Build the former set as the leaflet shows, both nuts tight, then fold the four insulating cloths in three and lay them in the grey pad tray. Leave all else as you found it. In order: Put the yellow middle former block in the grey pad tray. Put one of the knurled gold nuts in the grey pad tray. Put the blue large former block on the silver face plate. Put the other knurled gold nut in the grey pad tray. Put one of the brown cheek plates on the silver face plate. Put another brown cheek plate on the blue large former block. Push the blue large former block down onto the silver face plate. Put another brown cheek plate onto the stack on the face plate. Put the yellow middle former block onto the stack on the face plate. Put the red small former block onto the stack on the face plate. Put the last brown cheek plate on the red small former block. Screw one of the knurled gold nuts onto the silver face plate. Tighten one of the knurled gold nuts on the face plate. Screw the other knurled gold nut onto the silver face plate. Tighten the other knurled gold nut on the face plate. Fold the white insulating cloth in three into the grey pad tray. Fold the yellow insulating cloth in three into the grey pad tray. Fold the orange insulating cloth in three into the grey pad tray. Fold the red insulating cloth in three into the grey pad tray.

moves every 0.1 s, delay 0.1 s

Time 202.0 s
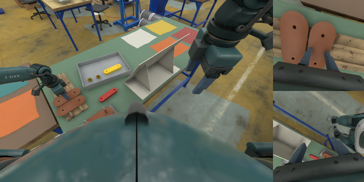C555 R543562302500600500495500400080e614528288 L390640336500600500433500574040e376542277 E500555

hold
L499502501
L498502502
L497502503
L496502504
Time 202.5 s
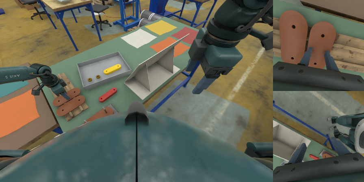C555 R543562302500600500495500400080e614528288 L389640337500600500433500574040e376542277 E500555

L495502505
L495502505
L495502504
L496502504
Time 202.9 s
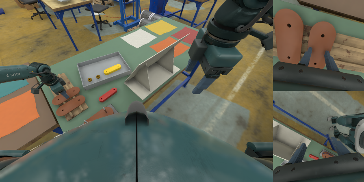C555 R543562302500600500495500400080e614528288 L387640339500600500433500574040e377542278 E500555

L496502504
L497501503
L498498501
L499495501
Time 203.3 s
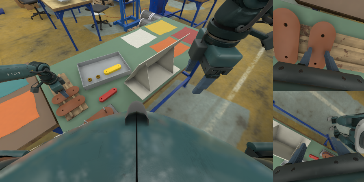C555 R543562302500600500495500400080e614528288 L386640340500600500433500574040e378543279 E500555

L500495500
hold
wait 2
L500500500500500500540
L500500500500500500540
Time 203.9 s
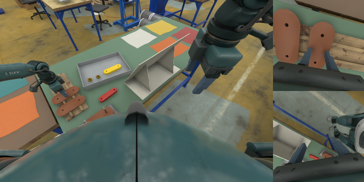C555 R543562302500600500495500400080e614528288 L386639340500600500433500574040e377542278 E500555

L500500500500500500540
L500500500500500500537
hold
hold
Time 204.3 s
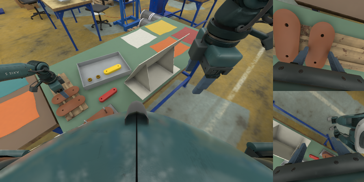C555 R543562302500600500495500400080e614528288 L386639340500600500433500574067e377542278 E500555

hold
hold
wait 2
L500502500
L500505500
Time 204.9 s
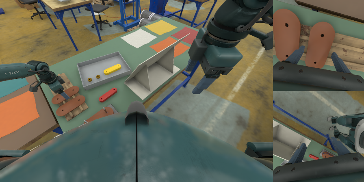C555 R543562302500600500495500400080e614528288 L386639340500600500433500574086e377542278 E500555

L500508500500500499500
L500509500
L500508500
L501506501
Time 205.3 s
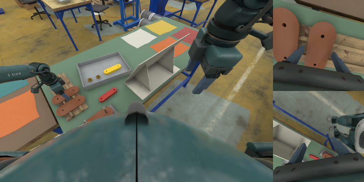C555 R543562302500600500495500400080e614528288 L386642340501600500433501574086e378544279 E500555

hold
hold
L499500499
hold
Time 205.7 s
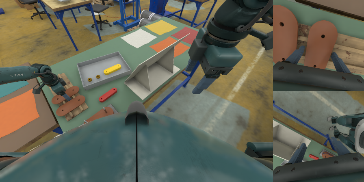C555 R543562302500600500495500400080e614528288 L386643340501600500433500574086e379545280 E500555

hold
hold
L500500500500500500460
L500500500500500500460
L500500500500500500460
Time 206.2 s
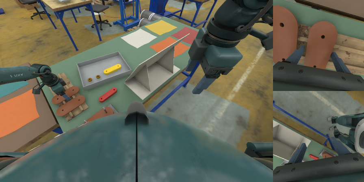C555 R543562302500600500495500400080e614528288 L386643340501600500433500574080e379545280 E500555

L500500500500500500460
L500500500500500500490
L500500500500500500490
L500500500500501500490
hold
L500500500500500500500
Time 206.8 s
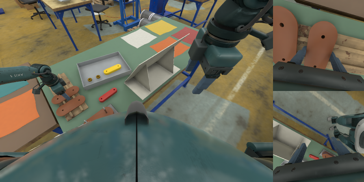C555 R543562302500600500495500400080e614528288 L386643340500600500433500575071e379545280 E500555

hold
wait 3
L501490499
L503480498
L507471497
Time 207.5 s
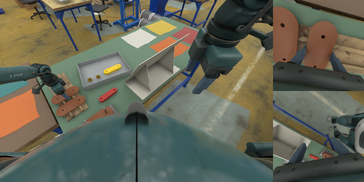C555 R543562302500600500495500400080e614528288 L386642340500600500433501575071e378544279 E500555

L511467495
L517469496500504501500e494484491
L524473496500509501500e497485497
L530478496499511500500
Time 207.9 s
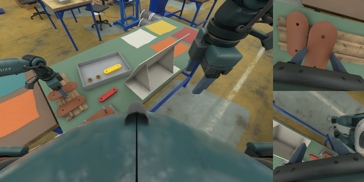C555 R543562302500600500495500400080e614528288 L391629338500600500435500576071e375538274 E500555

L534481496499512500500
L537482496500513500500
L537483496500512500500
L538483496500512499500
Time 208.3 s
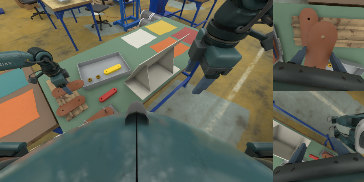C555 R543562302500600500495500400080e614528288 L405620336499600500450500587071e375534275 E500555

L538483496500513500500
L537483496500513500500
L538483496499512500500e510490514
L538483496499512500500e512490516
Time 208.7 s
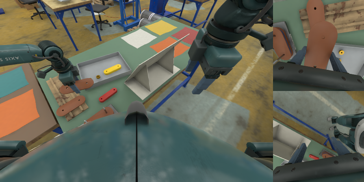C555 R543562302500600500495500400080e614528288 L422612335499600500468499595071e378532280 E500555

L537483496500512500500e513491516
L537483496500512499500e513491515
L536483496500512499500e517491517
L528487497500510500500
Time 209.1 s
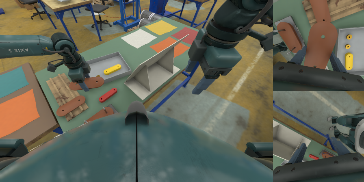C555 R543562302500600500495500400080e614529288 L437606333500600500483500599071e384527287 E500555

L520491498500507500500
L510495499
hold
hold
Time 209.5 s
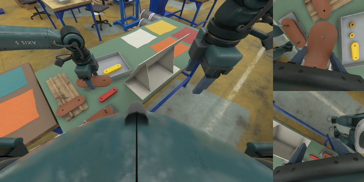C555 R543562302500600500495500400080e614528288 L448600332500600500497500600071e389525291 E500555

hold
B500500502
B500500508
B500500517
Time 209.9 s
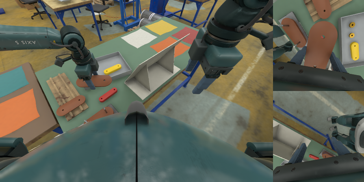C555 R543562302500600500495500400080e614528287 L448600332500600500496500600071e389525291 E500555

B500500526
B500499535
B500499543
B500500550
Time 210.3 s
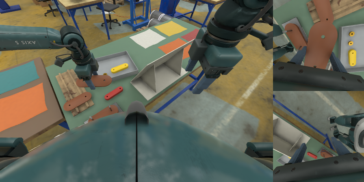C555 R543562302500600500495500400080e615528286 L448600332500600500496500600071e390525293 E500555

B500500556
B500499563
B500499568
B500499573
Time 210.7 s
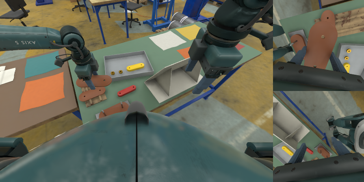C555 R543562302500600500495500400080e616528285 L448600332500600500496500600071e390525294 E500555

B500499577
B500500578
B500500579
B500499580
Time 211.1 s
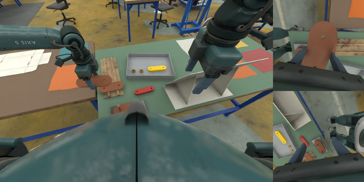C555 R543562302500600500495500400080e616528284 L448600332500600500496500600071e391525294 E500555

B500499579
B500499577
B500499576
B500499572
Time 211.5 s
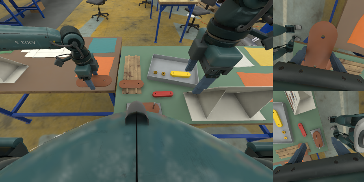C555 R543562302500600500495500400080e616528284 L448600332500600500496500600071e390525294 E500555

B500500568
B500500562
B500500556
B500499549
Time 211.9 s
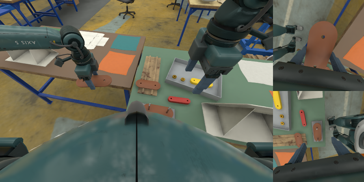C555 R543562302500600500495500400080e616528285 L448600332500600500496500600071e390525293 E500555

B500499541
B500500533
B500500525
B500500516
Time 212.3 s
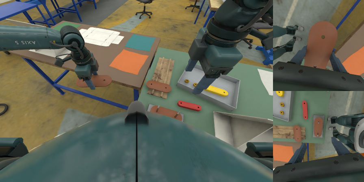C555 R543562302500600500495500400080e615528287 L448600332500600500496500600071e389525292 E500555

B500500507
hold
hold
hold
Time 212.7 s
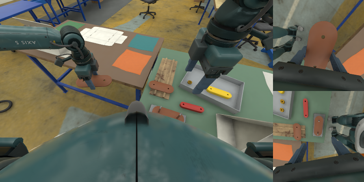C555 R543562302500600500495500400080e614528288 L448600332500600500496500600071e388525291 E500555

hold
Re502490496
Re504480492
Re504476490
Re502476490
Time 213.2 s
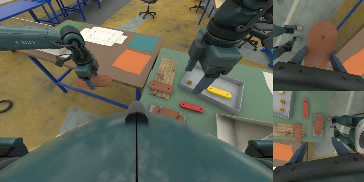C555 R543562302500600500495500400080e615524286 L448600332500600500496500600071e389525291 E500555

Re501475489
Re500475489
Re499475489
Re498475489
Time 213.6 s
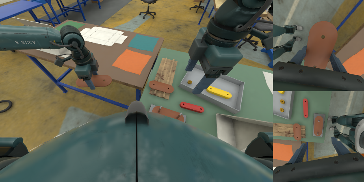C555 R543562302500600500495500400080e615513281 L448600332500600500496500600071e389525291 E500555

Re496475488
Re495476488
Re494475488
Re492474487
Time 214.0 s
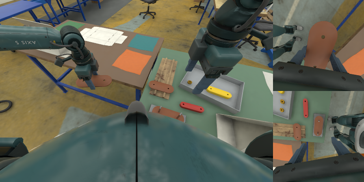C555 R543562302500600500495500400080e614502276 L448600332500600500496500600071e389525291 E500555

Re492477488
hold
hold
R500500500
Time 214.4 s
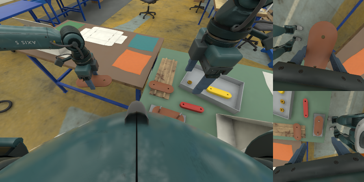C555 R543562302500600501495501400080e611493272 L448600332500600500496500600071e389525291 E500555

hold
hold
R508505504500501500492e505503496
R518510508500502500500e511509493
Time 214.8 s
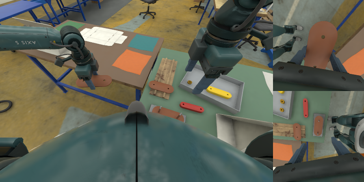C555 R543562302500600500495500400079e611493272 L448600332500600500496500600071e389525291 E500555

R527514513500503500500e519522494
R533517516500504500500e523531494
R536518518500504500500e523534492
R536519518500504500500e520532490
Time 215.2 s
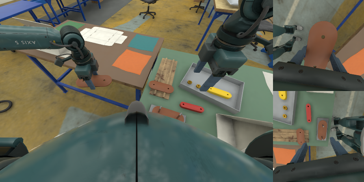C555 R556569308500600500490500401072e618502269 L448600332500600500496500600071e388525291 E500555

R535519517500504500500e515526490
R535518517500505499500e513526491
R536518517500505499500
R536518518500504500500
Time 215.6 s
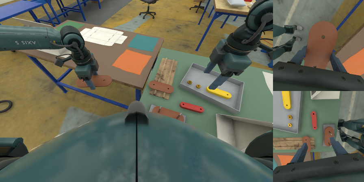C555 R571577316500600500483500402072e626515265 L448600332500600500496500600071e389525291 E500555

R536519518500504500500
R535519517500505499500e505516495
R535518517500505499500
R535518517501504500500
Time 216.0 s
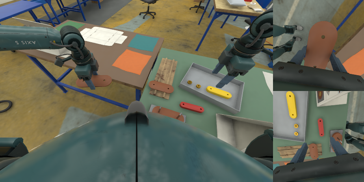C555 R587585324500600499476499403072e629522261 L448600332500600500496500600071e389524291 E500555

R536518517501504500500
R536518517500505499500
R535518518500505499500
R535519518500504500500
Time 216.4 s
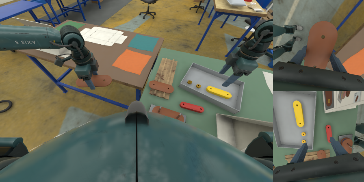C555 R601592330500600500470499405072e630526261 L448600332500600500496500600071e388525291 E500555

R534522516500504500500
R532525514500504499500
R528527512501504499500
R527530510501505500500
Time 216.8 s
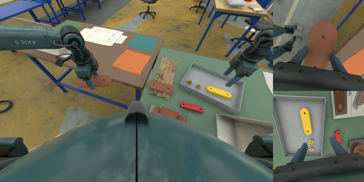C555 R618603338500600499463499407072e628528266 L448600332500600500496500600071e388524291 E500555

R525533508500505500500
R524535508500504500500
R524536508501504499500
R523534507501504499500
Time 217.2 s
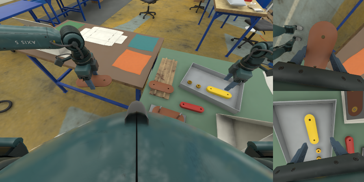C555 R627616342499600499458499409072e626533272 L448600332500600500496500600071e388524291 E500555

R518527506500503500500
R512518504500502500500
R506509502
hold
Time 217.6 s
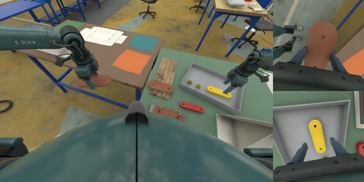C555 R636629344500600499453499412072e622540278 L448600332500600500496500600071e389524291 E500555

hold
hold
Re499496502
Re497491505
Re496490508
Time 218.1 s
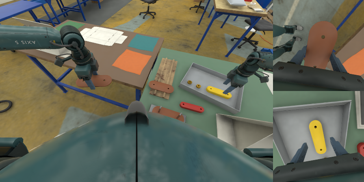C555 R636630344500600499453499412072e621540279 L448600332500600500496500600071e389525291 E500555

R500500500e496491507
Re496491507
Re495491507 Le500500500
hold
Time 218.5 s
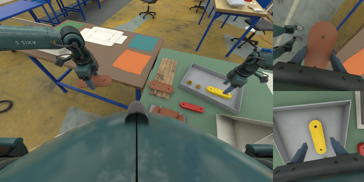C555 R636630344500600500453500412072e620536282 L448600332500600500496500600071e389525291 E500555

hold
hold
R500505500
R499511500
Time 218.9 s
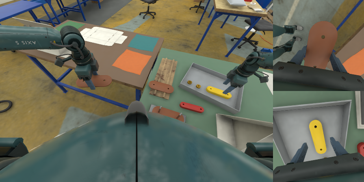C555 R636629344500600500453500412072e619535283 L448600332500600500496500600071e389525291 E500555

R498516501
R498519502e496516503
R498520502500501500500e497521502
R498519501e497520501
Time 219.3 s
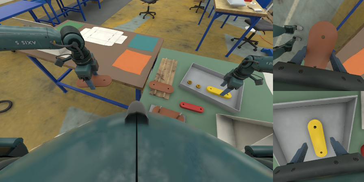C555 R635636345500600500453500412072e617540284 L448600332500600500496500600071e389525291 E500555

R499515501
R499511500
R499506500
hold
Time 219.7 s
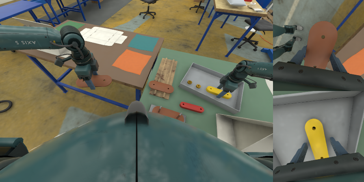C555 R634643345500600499452499412072e616546285 L448600332500600500496500600071e389525291 E500555

hold
R500499500500500500460
R501499500500500500460
R501500500500500500460
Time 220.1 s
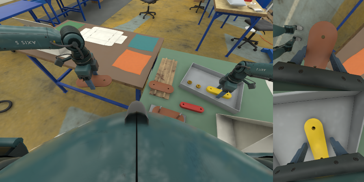C555 R634643345500600500452499412066e616547285 L448600332500600500496500600071e389525291 E500555

R500501500500500500460
R499500500500500500460
R499500500500500500490
R500500500500500500490
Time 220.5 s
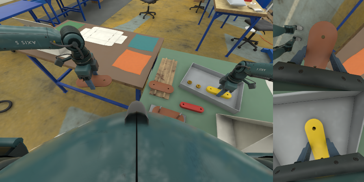C555 R634643345500600499452499412045e616547286 L448600332500600500496500600071e389525291 E500555

R501500500500500500490
hold
R500500500
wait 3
R500490500e505495495
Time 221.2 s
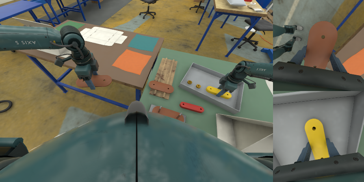C555 R635643345500600500452499412045e616547285 L448600332500600500496500600071e389525291 E500555

R500478500e510488489
R498467500501500500500e515485484
R495462500e515484483
R487466498500499500500e512482484
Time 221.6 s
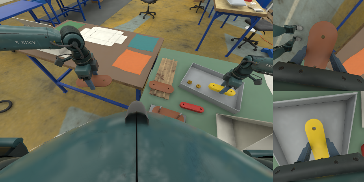C555 R634633345500600500452500412045e620543281 L448600332500600500496500600071e388525291 E500555

R478474495500498500500e510481486
R469481492500498500500
R462486489500498501500
R459489488500497500500e507497488
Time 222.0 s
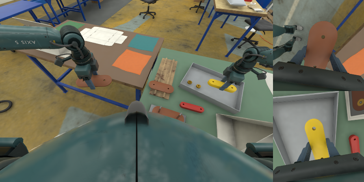C555 R625622343500600501454501411045e624535275 L448600332500600500496500600071e389525291 E500555

R459489489500497500500
R458490489
R458489490500498501500
R458489489500497501500
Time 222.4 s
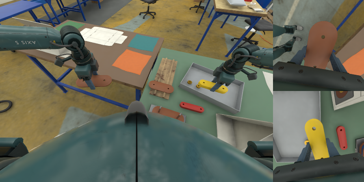C555 R605617337500600501458501409045e626533271 L448600332500600500496500600071e389525291 E500555

R458489489500497500500
R458490489499497500500
R459490489
R459492488500498501500e493492511
